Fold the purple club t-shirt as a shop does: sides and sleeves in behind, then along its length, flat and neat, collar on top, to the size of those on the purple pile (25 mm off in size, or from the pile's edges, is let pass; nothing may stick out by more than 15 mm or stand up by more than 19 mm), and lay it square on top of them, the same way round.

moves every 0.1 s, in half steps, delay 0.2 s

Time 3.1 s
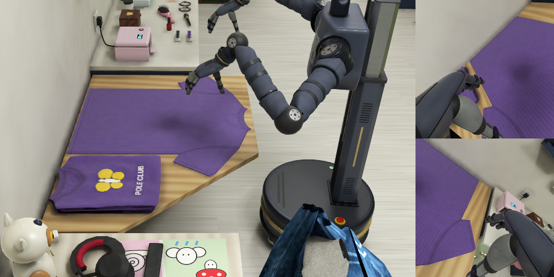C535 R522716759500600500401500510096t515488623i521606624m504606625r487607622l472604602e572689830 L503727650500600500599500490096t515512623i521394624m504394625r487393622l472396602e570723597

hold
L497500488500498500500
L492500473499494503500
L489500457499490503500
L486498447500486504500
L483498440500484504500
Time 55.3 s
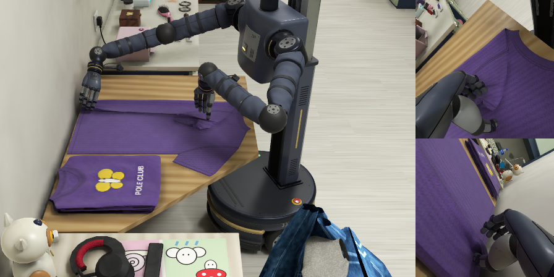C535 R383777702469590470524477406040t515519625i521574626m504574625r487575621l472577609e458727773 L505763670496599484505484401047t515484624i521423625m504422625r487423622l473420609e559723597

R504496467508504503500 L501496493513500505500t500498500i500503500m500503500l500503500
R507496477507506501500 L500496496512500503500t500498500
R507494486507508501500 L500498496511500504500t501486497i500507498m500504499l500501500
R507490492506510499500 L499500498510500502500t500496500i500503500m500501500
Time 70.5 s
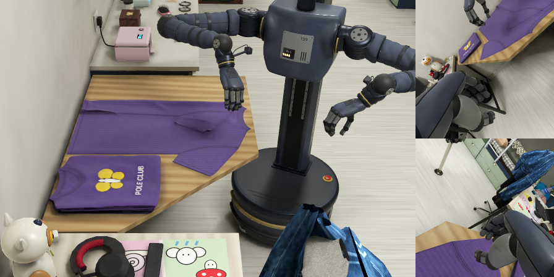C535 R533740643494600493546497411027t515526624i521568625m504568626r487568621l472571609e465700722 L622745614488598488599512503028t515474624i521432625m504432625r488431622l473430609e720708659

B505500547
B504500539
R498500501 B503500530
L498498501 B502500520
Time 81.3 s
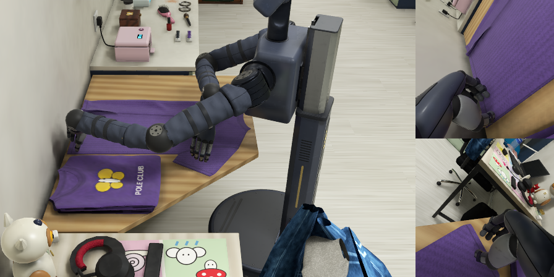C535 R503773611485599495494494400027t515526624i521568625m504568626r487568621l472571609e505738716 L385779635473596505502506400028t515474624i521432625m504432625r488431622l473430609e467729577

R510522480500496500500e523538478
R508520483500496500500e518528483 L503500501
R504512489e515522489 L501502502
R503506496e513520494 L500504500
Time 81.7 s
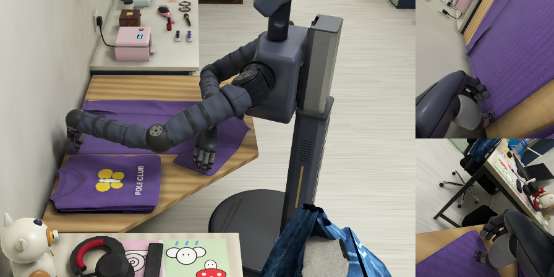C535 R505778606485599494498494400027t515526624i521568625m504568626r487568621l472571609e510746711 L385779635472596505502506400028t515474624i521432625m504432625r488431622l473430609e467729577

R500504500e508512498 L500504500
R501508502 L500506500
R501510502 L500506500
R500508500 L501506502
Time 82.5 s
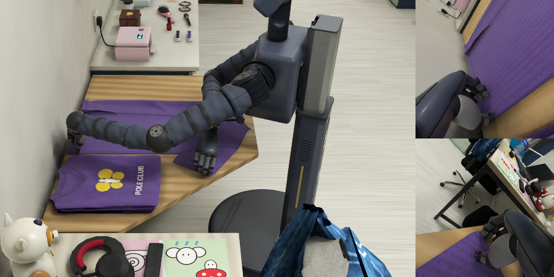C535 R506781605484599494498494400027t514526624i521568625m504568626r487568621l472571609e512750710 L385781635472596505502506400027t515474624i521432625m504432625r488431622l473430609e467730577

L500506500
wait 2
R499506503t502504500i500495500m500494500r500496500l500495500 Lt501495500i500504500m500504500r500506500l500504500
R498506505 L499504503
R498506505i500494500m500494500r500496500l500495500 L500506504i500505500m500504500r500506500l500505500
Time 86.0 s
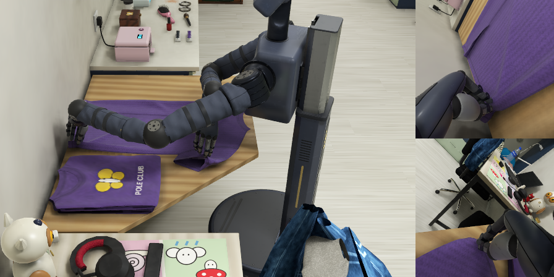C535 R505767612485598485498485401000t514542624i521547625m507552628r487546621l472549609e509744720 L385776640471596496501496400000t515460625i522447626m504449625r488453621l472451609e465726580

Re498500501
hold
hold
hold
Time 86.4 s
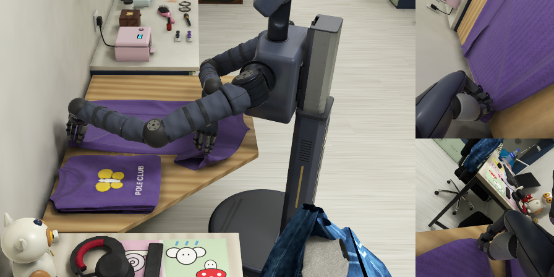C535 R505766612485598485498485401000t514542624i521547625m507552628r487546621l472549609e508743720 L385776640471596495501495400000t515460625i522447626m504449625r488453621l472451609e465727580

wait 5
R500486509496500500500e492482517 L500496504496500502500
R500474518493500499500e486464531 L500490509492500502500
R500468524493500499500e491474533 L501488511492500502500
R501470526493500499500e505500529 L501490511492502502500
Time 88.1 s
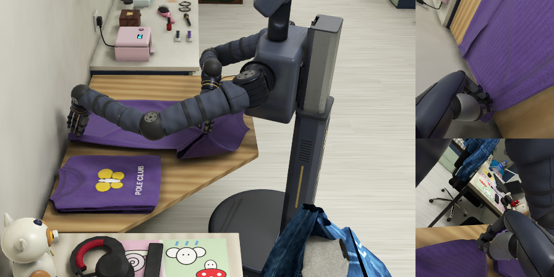C535 R505751627487595473499473404000t514542624i521547625m507552628r487546621l472549609e510738739 L385771645468593482501481402000t515460625i522447626m504449625r488453621l472451609e461722585

R499484540495500498500 L500492515492502502500e493486514
R499486540495500498500 L500494515492500502500e492486517
R500488542493500499500 L500496515492500502500e491490519
R500490542493500499500 L500498515492500502500
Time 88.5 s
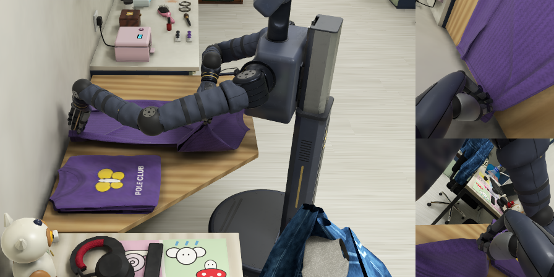C535 R505748636487594469498468405000t514542624i521547625m507552628r487546621l472549609e514737749 L385770648468592477500476403000t515460625i522447626m504449625r488453621l472451609e460720589

R498490543496498500500 L501496517494500501500
R498492543496498500500 L499494516494500501500
R501494544493500499500 L499498516492502502500
R499496545493500499500 L501500517492502502500
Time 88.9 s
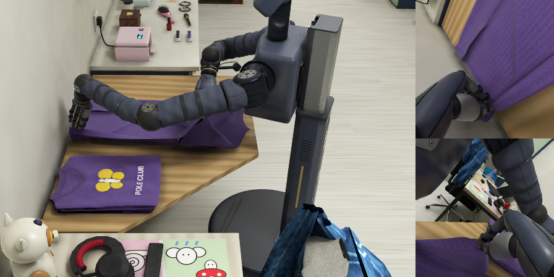C535 R505746645488593464499464407000t514542624i521547625m507552628r487546621l472549609e521737758 L385769651467590472500471404000t515460625i522447626m504449625r488453621l472451609e459719593

R499500545495500498500 L501498517492500502500
R499502545495500498500 L500498515492500502500
R499502545493500499500 L500500515494500501500
R499504545493498499500 L499502516494500501500
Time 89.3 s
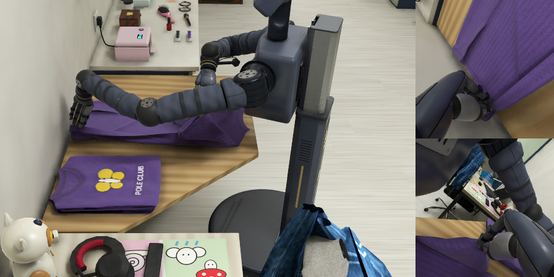C535 R505745655489591460498459409000t514542624i521547625m507552628r487546621l472549609e530737768 L385769654466588467500465406000t515460625i522447626m504449625r488453621l472451609e458717598

R500508542495498498500 L499502516492500502500
R498508543495500498500 L500502515492500502500
R498510543494500501500 L500502515492502502500
R500512542494500501500 L500502515492502502500
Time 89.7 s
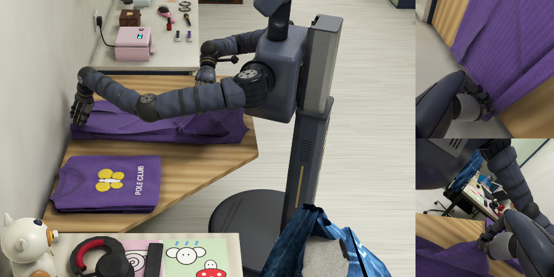C535 R504746664490589455499455411000t514542624i521547625m507552628r487546621l472549609e540738775 L384769658465586462500460409000t515460625i522447626m504449625r488453621l472451609e457717603

R499514540495500498500 L500502515492500502500
R500516538495500498500 L500504513494500501500
R499518536493500499500 L500506513494500501500
R499518536493500499500 L500506513492500502500
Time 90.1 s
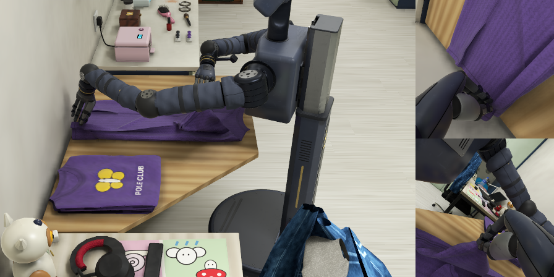C535 R504749673490587451498451413000t514542624i521547625m507552628r487546621l472549609e551739780 L384770661464583457500455411000t515460625i522447626m504449625r488453621l472451609e457716608

R499520536495498498500 L500504513492500502500
R499522536496498500500 L501506513492502502500
R499524531496500500500 L501506511492502502500
R500524529495500498500 L501508511494500501500
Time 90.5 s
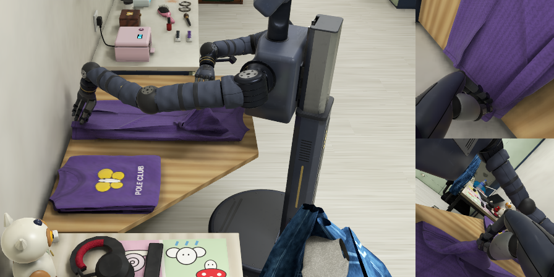C535 R504753681491584447499446416000t514542624i521547625m507552628r487546621l472549609e560741782 L384771663463580453500449414000t515460625i522447626m504449625r488453621l472451609e457716613

R500526529493500499500 L501508511494500501500
R499528527493500499500 L501508511492500502500
R498528525495500498500 L500506509492500502500
R499530522495500498500 L500508509492500502500
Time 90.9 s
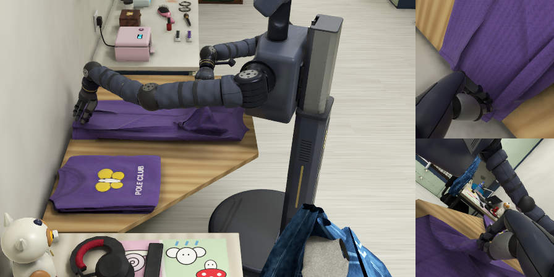C535 R504759687491581443498442418000t514542624i521547625m507552628r487546621l472549609e567743782 L384773665463577448500445417000t515460625i522447626m504449625r488453621l472451609e458716619

R500530520494500501500 L499510507492502502500
R500532518494500501500 L499508507494502501500
R500532515495498498500 L501508506494500501500
R499532512495498498500e509510496 L501510506492500502500
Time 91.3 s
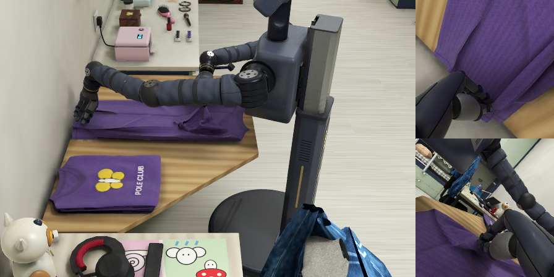C535 R504765691491579439498438421000t514543624i521547625m507552628r487546621l472549609e572745781 L384775667462574444500440420000t515460625i522447626m504449625r488453621l472451609e459716624

R498532510494500501500e509508496 L500510504492500502500
R500532509493500499500 L500510504492500502500
R501532506495500498500 L501510502492502502500
R502532504496500500500t503497501i500503501m497500498r500504500l500504500 L501510502494502501500
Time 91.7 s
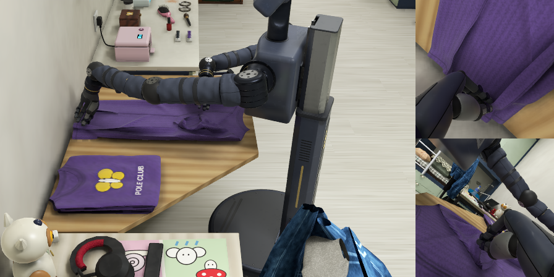C535 R504772693492576435498435424000t512545623i521547625m507551628r487546621l472549609e574748780 L384776668461570440501435424000t515460625i522447626m504449625r488453621l472451609e460716630

R500520500
Rt503500501i499500500m498499498
R500500500500500500500t503514495i499492497m500495497
Rt503511496i499494497m500496497
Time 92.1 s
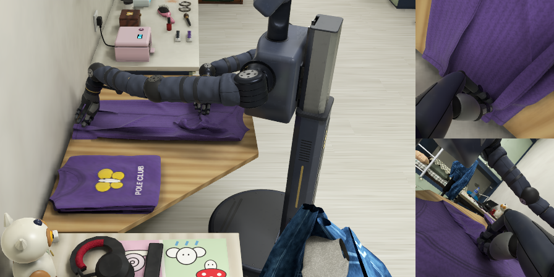C535 R504777694492574433498433426000t513542625i521551626m504551626r487550621l472553609e575750778 L384778668460568438501433426000t515460625i522447626m504449625r488453621l472451609e461716632

Rt502504499i500497499m500498499 L500500500
Rt502501499i500499499m500499499
hold
hold
Rt502504499i500498499m501498499
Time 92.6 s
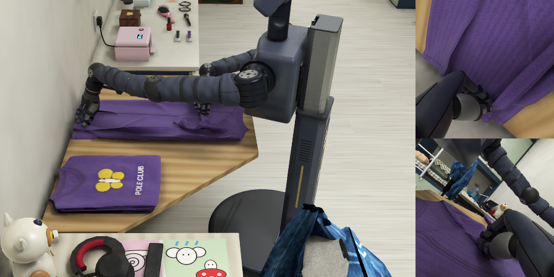C535 R504777694492574433498433426000t513543624i521551626m504551626r487550621l472553609e575750778 L384778668460568438501433426000t515460625i522447626m504449625r488453621l472451609e461716632

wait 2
R499498503m500498499
R500496504 L501500502499500503500
R501496506498498501500t501503499 L500500504
R500496509497496504500 L500500504500502504500
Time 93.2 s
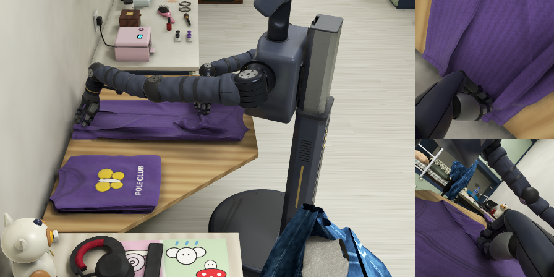C535 R504776694492574433498433426000t513543624i522551625m504551625r487550621l472553609e575750779 L384778668460568438501433426000t515460625i522447626m504449625r488453621l472451609e461716632

R501496513497496504500 L501500506502504504500
R502496514499496503500 L503502505502504504500
R500496515497496504500 L502500508500502504500
R500496518497496504500 L502500508501502506500
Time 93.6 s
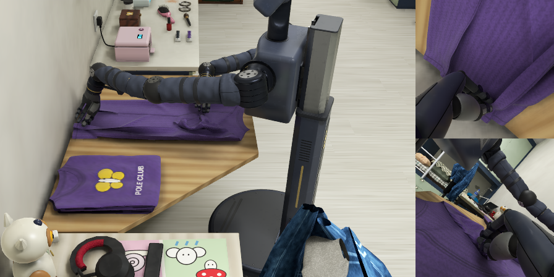C535 R504775696493573432501432427000t513543624i522551625m504551625r487550621l472553609e575749779 L384778669457567439501433425000t515460625i522447626m504449625r488453621l472451609e460717630

R501498517497496504500 L501500511501504506500
R501500517498496505500 L502502508501504506500t505461479
R503502516500496504500 L502500510
R503502516500496504500 L502500508500502504500
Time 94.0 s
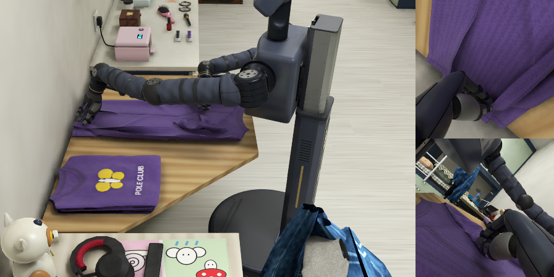C535 R504775700492571430505430428000t513543624i522551625m504551625r487550621l472553609e576749779 L384778671453565440503434425000t515460625i522447626m504449625r488453621l472451609e460718628

R502502514499496503500i500498500 L500500509501504506500
R501504513499496503500 L501502506
R501504511499496503500 L500500504501502502500
R502502508 L500500504501502502500
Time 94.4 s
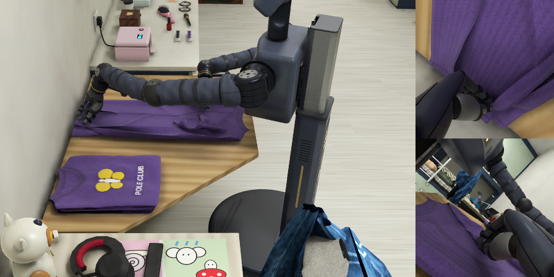C535 R505775703492571430509430429000t513543624i522551626m504551625r487550621l472553609e576749779 L385778673449564442504434425000t515460625i522447626m504449625r488453621l472451609e460718627

R501502506501498502500
L500500500499500503500
R500500500500500500500 L499498498
L499498498500500500500
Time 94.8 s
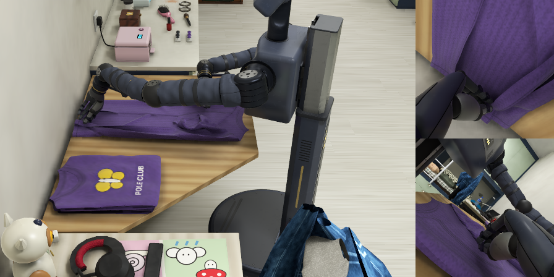C535 R505776705493570429512430429000t513543624i522551626m504551625r487550621l472553609e576749779 L385778674448563443504434425000t515460625i522447626m504449625r488453621l472451609e460718627

hold
hold
hold
hold
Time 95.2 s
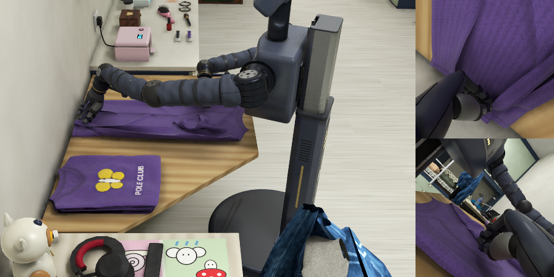C535 R505776705493570429512430429000t513543624i522551626m504551625r487550621l472553609e576749779 L384778674448563442504434425000t515460625i522447626m504449625r488453621l472451609e460718627

hold
Ri499498499
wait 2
R499496498504500500500t501502499i500499499m500499499r500502500l500501500
R496490497511502499500t501493500i500507501m500507500r500509501l499507501
R495484494515504500500t501482501i501515502m500518502r500514501l499515501
R494482492519504498500t501478501i501520501m500520501r501517500l501521500
R494482492521504497500i500514499m500515499r501511499e485474516
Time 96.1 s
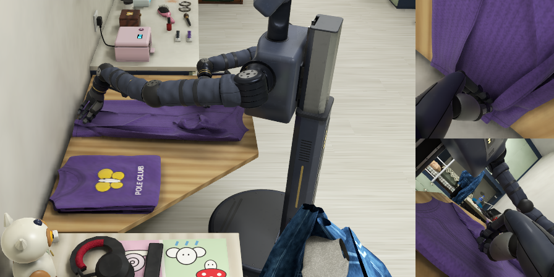C535 R504775705492574433511434426001t514540624i522555626m504555625r487556622l471557610e575747781 L384778674448563442504434425000t515460625i522447626m504449625r488453621l472451609e460718627

R493482490523504498500i499509499r500510499l501508499
R492484488526504499500i499503499 L500500500
R493488485528504498500
R492492484528504498500r500501500
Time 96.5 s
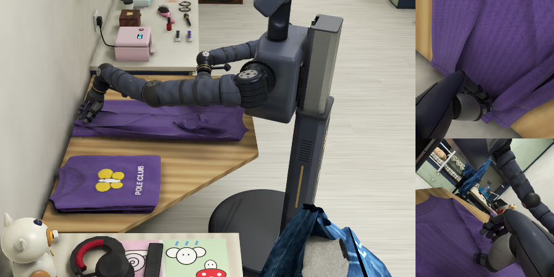C535 R503771703492584447507447415038t514520624i522573626m504573625r488572621l472575609e571742784 L384778674448563442504434425000t515460625i522447626m504449625r488453621l472451609e460718627

R493496481528504498500
R493496479529506500500
R492496477529506500500
R493498477526504499500
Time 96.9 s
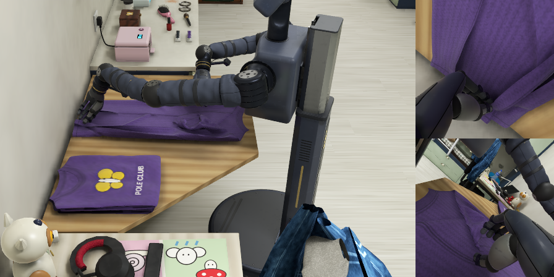C535 R501770700492594466504466406039t514520624i521573625m504574625r488574621l472576609e564739784 L384778674448563442504434425000t515460625i522447626m504449625r488453621l472451609e460718627

R494498478524504500500
R495498480522504501500
R497498479520504500500
R498500481515502500500
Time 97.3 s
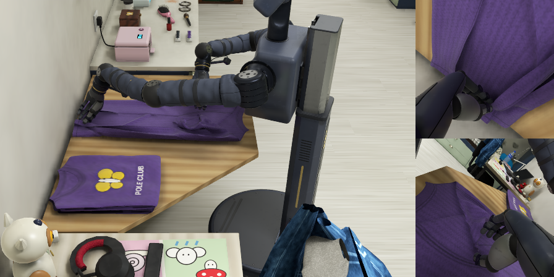C535 R500770696491599485500485401039t514520624i521573625m504574625r488574621l472576609e554737782 L384778674448563442504434425000t515460625i522447626m504449625r488453621l472451609e460718627

R498500486513502500500
hold
hold
hold
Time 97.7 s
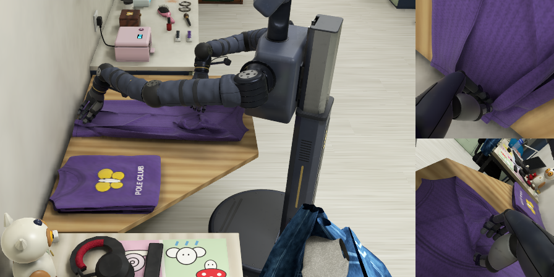C535 R499770693491600497498497400039t514520624i521573625m504574625r488574621l472576609e548737780 L384778674448563442504434425000t515460625i522447626m504449625r488453621l472451609e460718627

R500500500
hold
R501502497
R500506496
R502510495
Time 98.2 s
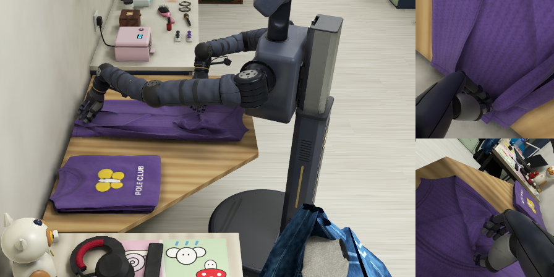C535 R499770693491600497498497400039t514520624i521573625m504574625r488574621l472576609e548737780 L384778674448563442504434425000t515460625i522447626m504449625r488453621l472451609e460718627

R501514493
R501518493
R501520493
R500520496e499502498
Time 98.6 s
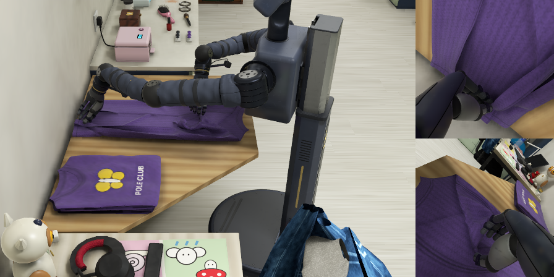C535 R499773692491600497498497400039t514520624i521573625m504574625r488574621l472576609e548739779 L384778674448563442504434425000t515460625i522447626m504449625r488453621l472451609e460718627

R501520497
R500518500 L500500500
R502516499
R500512500
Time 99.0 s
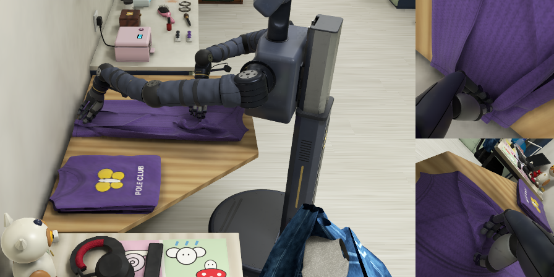C535 R499778691491600497498497400039t514520624i521573625m504574625r488574621l472576609e549740779 L384778674448563442504434425000t515460625i522447626m504449625r488453621l472451609e460718627

R500508500
R500504500
R500502500
hold
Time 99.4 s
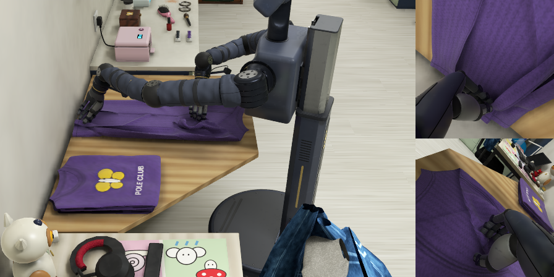C535 R500780691491600497498497400039t514520624i521573625m504574625r488574621l472576609e549740779 L384778674448563442504434425000t515460625i522447626m504449625r488453621l472451609e460718627

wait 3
R496500497t501505500i500496500m500496500r500496500l500496500
R493502494t501506500i500495500
R492502493i500495500m500496500r500496500l500495500
R492502493t500505500i500495500m500496500r500496500l500495500
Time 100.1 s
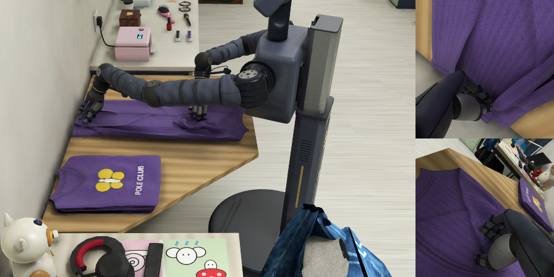C535 R499780690491600497498497400032t515523624i521570625m504571625r488571621l472573609e549741778 L385778674448563442504434425000t515460625i522447626m504449625r488453621l472451609e460718627

R495500494t500504500i500495500m500496500r500496500l500495500
R499500494t500504500i500495500m500496501r500496500l500495500
R499500494t500505500i500495500m500496501r500496500l500494500
R499500494i500495500m500495500r500496500l500494500
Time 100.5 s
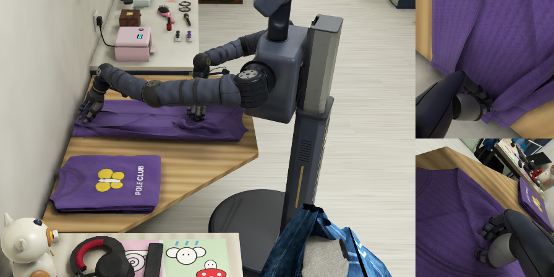C535 R498780689491600497498497400022t515528625i521564626m504566625r488566621l472567609e547741777 L384778674448563442504434425000t515460625i522447626m504449625r488453621l472451609e460718627

R499500494t500505500i500494500m500494500r500496500l500494500
R500500496t500505500i500494500m500495500r500496500l501494500
R500500496t500505500i500494500m500495500r500496500l501494500
R500500496t500505500i500494500m500494500r500496500l500494500
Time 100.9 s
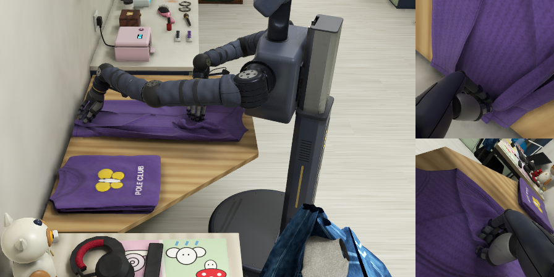C535 R498780688491600497498497400009t515534625i521557626m504560626r488561621l472559609e546742776 L384778674448563442504434425000t515460625i522447626m504449625r488453621l472451609e460718627

R499500494t499505500i500493499m500494500r500496500l500494500
R499500494t499505500i500493499m500494500r500496500l500494500
Rt500507499i499494498m500494499r500496500
Rt500509499m500494499r500496500
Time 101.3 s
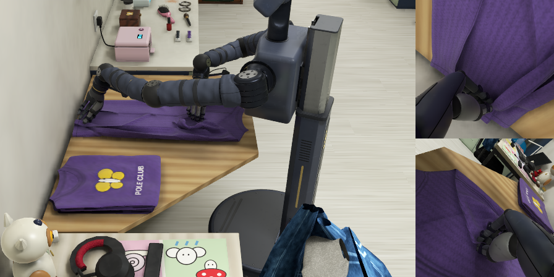C535 R498780686491600497498497400000t515538625i522552626m504553626r488556621l472551610e545742775 L384778674448563442504434425000t515460625i522447626m504449625r488453621l472451609e460718627

Rt501512496i499494498m500497498r500492500
Rt503526489i498487494m501494496
Rt505539480i497479490m501490494
Rt506540479i498477489m501489495
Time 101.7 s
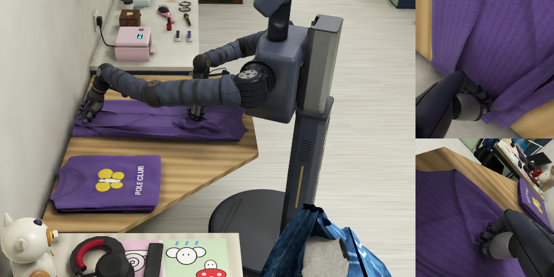C535 R498780686491600497498497400000t514539625i520551626m504551625r487549622l472549610e545742775 L384778674448563442504434425000t515460625i522447626m504449625r488453621l472451609e460718627

hold
hold
Rm500489494
hold
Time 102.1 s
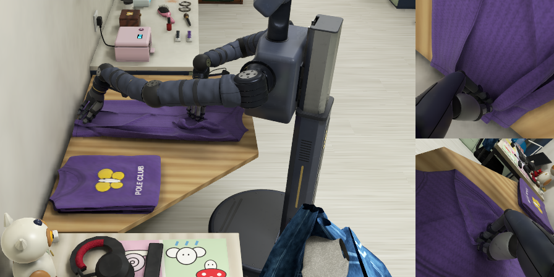C535 R498780686491600497498497400000t515540625i522550626m506550626r488547621l472549610e545742775 L384778674448563442504434425000t515460625i522447626m504449625r488453621l472451609e460718627

hold
R501498502497500499500
R503492501496498500500
R504488503494498501500
R503484505489498501500
R503482507487498500500
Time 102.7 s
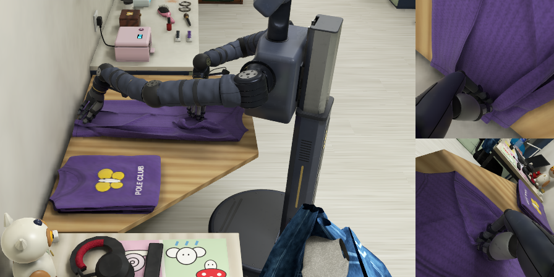C535 R498778687491599494499494400000t515540625i522550626m506550626r488547621l472549610e546742776 L384778674448563442504434425000t515460625i522447626m504449625r488453621l472451609e460718627

R505484506487498500500
R507486510487498500500
R508490512484496499500
R507494515482496500500
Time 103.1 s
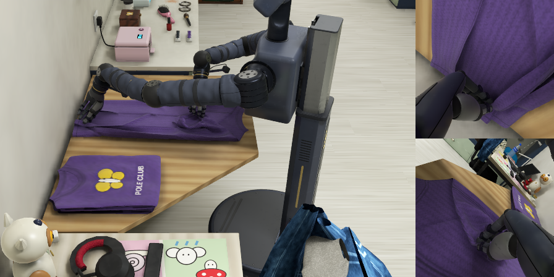C535 R499775688491598484501484401000t515540625i522550626m506550626r488547621l472549610e551741779 L384778674448563442504434425000t515460625i522447626m504449625r488453621l472451609e460718627

R509500515483494501500
R508500518483494501500
R509502520481494502500
R509502524483496501500
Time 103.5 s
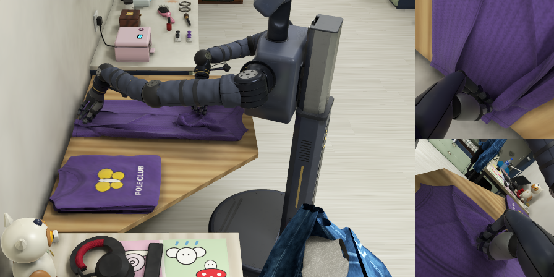C535 R501774691492595471505471404000t515540625i522550626m506550626r488547621l472549610e558742781 L384778674448563442504434425000t515460625i522447626m504449625r488453621l472451609e460718627

R510502526485496500500
R509500524485494500500
R508500523486496502500
R506502522487496501500
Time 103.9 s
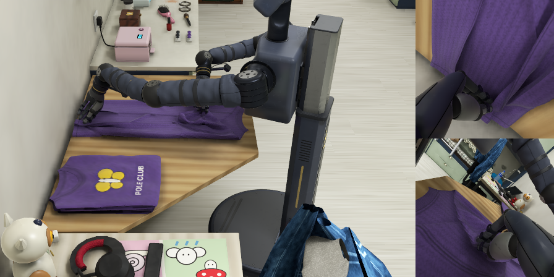C535 R503774696492591459509459409000t515540625i522550626m506550626r488547621l472549610e565743782 L384778674448563442504434425000t515460625i522447626m504449625r488453621l472451609e460718627

R507500521489496501500
R506500517491498500500
R504500514494498501500
hold
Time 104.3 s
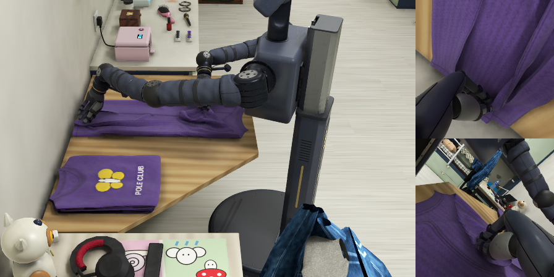C535 R504774700492587451511452413000t515540625i522550626m506550626r488547621l472549610e570743783 L384778674448563442504434425000t515460625i522447626m504449625r488453621l472451609e460718627

hold
hold
R500500500
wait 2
R500492496 L501498497502500499500
R501484488502502499500 L501494493504498498500
